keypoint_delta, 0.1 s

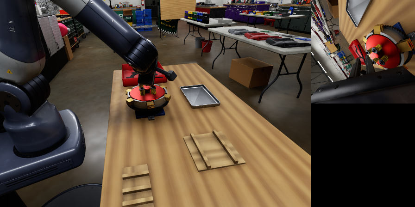R -23 246 631, 8 57 82, -18 82 -55, 16. Base. Camera 1228, -2 51 86, 100 4 0

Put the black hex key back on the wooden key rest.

R496514498511484506512487511 B500500500
